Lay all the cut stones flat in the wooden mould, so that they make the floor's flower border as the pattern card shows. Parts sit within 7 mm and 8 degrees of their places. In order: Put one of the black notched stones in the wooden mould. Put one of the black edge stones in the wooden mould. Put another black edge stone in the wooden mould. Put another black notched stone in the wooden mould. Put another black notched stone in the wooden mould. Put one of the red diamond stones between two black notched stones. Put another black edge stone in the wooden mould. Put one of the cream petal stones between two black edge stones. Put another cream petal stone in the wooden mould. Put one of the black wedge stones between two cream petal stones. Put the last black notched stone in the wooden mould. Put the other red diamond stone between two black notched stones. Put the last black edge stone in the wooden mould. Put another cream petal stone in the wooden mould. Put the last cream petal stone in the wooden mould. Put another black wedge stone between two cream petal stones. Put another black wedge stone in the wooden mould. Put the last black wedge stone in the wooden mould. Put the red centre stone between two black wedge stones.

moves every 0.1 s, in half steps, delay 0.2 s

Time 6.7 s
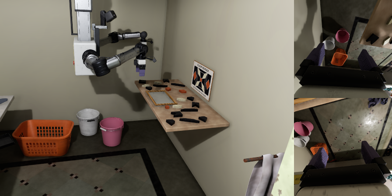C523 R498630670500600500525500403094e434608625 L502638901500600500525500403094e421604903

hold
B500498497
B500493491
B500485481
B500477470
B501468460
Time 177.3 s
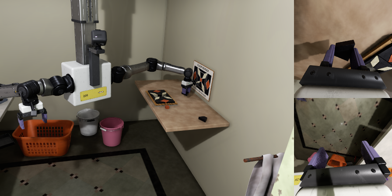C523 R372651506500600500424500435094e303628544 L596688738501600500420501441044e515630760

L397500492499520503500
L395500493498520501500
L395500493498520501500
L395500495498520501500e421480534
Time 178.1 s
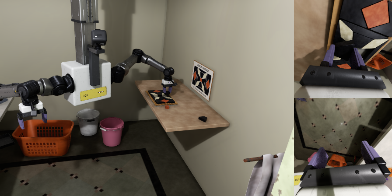C523 R372651506500600500424500435094e303628544 L550689735500600501406501466044e484618776

L439512496500512500500
L462512497500508500500
L482508499
L494504501e494508502
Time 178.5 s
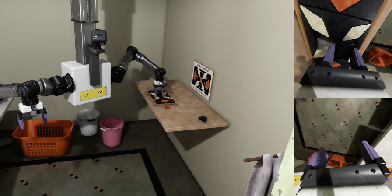C523 R372651506500600500424500435094e303628544 L538691734500600500403500474044e475616778

hold
hold
hold
hold
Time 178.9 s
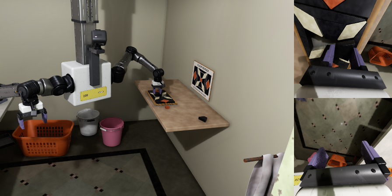C523 R372651506500600500424500435094e303628543 L536692734500600500403500475044e474617778

hold
L500502500
L500506500500502500500
L500510500
L502510499500502500500
L502512499
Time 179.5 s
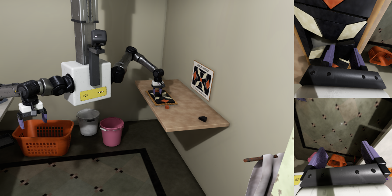C523 R372651506500600500424500435094e303628544 L536693734500600500403500476044e474617778

L500512500
L500512500
L500510500
L500510500
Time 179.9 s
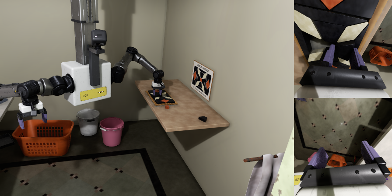C523 R372651506500600500424500435094e303628543 L536695734500600500403500477044e475617778

L497508499500498500500
hold
L498502501
L500502500500500500510
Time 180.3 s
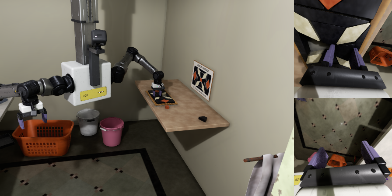C523 R372651506500600500424500435094e303628544 L536697734500600500403500476044e476618778

L500502500500500500506
L500500500
hold
hold
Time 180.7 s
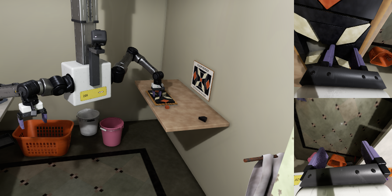C523 R372651506500600500424500435094e303628544 L536698734500600500403500476046e476618778

hold
hold
hold
L510482489500498500500
L525466472500496500507
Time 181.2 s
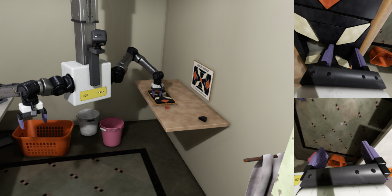C523 R372651506500600500424500435094e303628544 L536697734500600500403500476050e476618778

L549466446500492500500e557510486
L569478427500490500500e589524475
L579488416500490500500e603530467
L578496414500488500500e606530457
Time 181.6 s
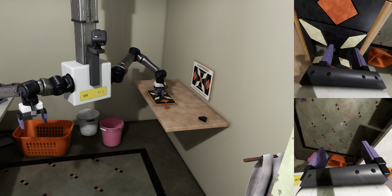C523 R372651506500600500424500435094e303628544 L545691724500600500404500471050e486620775

L578500414500488500500e601534452
L579502416500488500500e595538448
L579500416500488500500e592542441
L577500417500488500500e586546437
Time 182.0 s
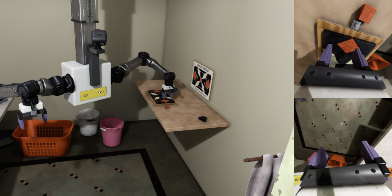C523 R372651506500600500424500435094e303628543 L561691707500600500407500463057e508627765

L577500415499488498500
L578500414499488498500
L579500416500490500500
L579500416500490500500
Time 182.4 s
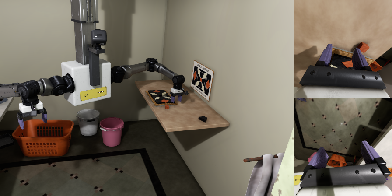C523 R372651506500600500424500435094e303628543 L577691689499600500411499455057e525636751

L579500416499488498500
L577500417501488497500
L577500417501488497500
L579500416499488498500
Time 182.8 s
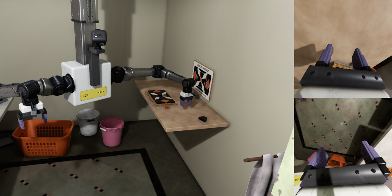C523 R372651506500600500424500435094e303628543 L594691672499600500415499448057e538645732

L581502415499488498500e541514373
L579506416501490497500
L573510423501490497500
L565514433499490498500
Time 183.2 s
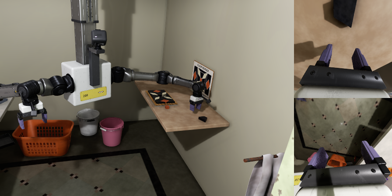C523 R372651506500600500424500435094e303628543 L610692654499600500419499441057e546649706

L547518453
L529518472501496497500
L515514489
L509506496
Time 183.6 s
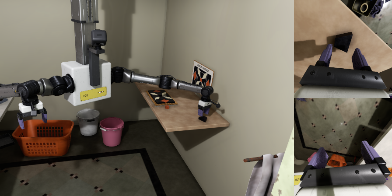C523 R372651506500600500424500435094e303628543 L619695644499600499422499437057e548649683

hold
hold
hold
hold
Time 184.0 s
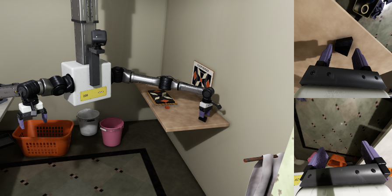C523 R372651506500600500424500435094e303628543 L621696643500600500423500437057e547649680

hold
L501510502
L503518501500502500500
L503524501
L500522500
L500516500
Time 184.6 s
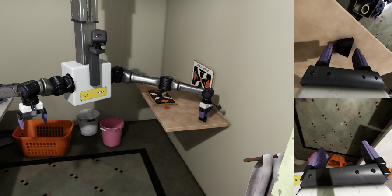C523 R372651506500600500424500435094e303628544 L621698643500600500422500437057e547650679

L500506500500500500478
hold
hold
hold
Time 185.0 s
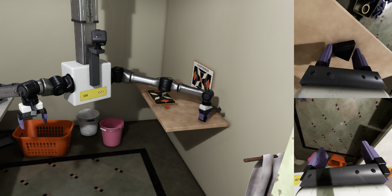C523 R372651506500600500424500435094e303628544 L621701643500600500422500437057e547651678

hold
hold
hold
hold
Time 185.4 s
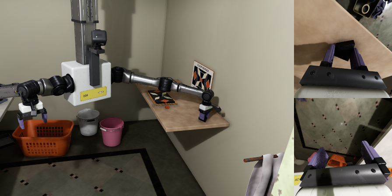C523 R372651506500600500424500435094e303628544 L621701643500600500422500437044e547651678

L500484500
L498468501500498500500
L497454508500488500500
L490450517500474500500
L477456534500464500500
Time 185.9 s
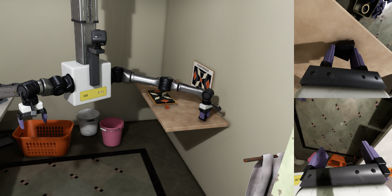C523 R372651506500600500424500435094e303628544 L620697643500600500423500436044e548649681

L468468547500460500500e502494595
L463484555501460502500e495496596
L463494555501460502500
L464500553500458500500
